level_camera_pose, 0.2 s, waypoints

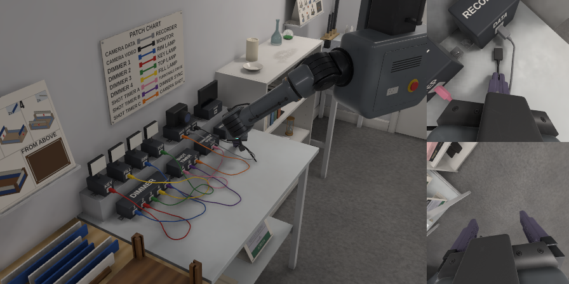R 807 950 2075, 0 100 0, 88 0 47, 94. L 106 1105 1847, -1 83 56, 100 0 2, 2. Base. Camera 1126, 0 51 86, 100 0 0
R702738769500600500588500547094 L527776712499583556600500502002 B500500500

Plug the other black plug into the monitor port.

L528776710497583556600500505015
